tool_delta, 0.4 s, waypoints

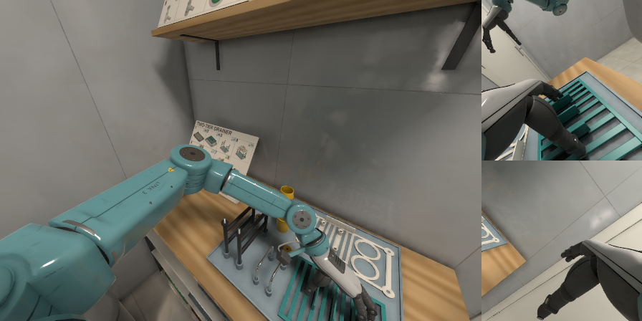R 540 277 44, 27 94 21, 51 -32 80, 96, tips 15 -12 123, 24 105 124, 6 106 125. L 216 475 159, 2 98 -21, -82 13 55, 96, tips 15 11 123, 24 -101 125, 6 -104 125. Base. Head 34 29. Camera 509, 0 49 87, 100 0 0

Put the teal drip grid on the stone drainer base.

Rt500500500i499500500m500500500 L500500500500500500486t500492501i500506500m500508500 B500500500
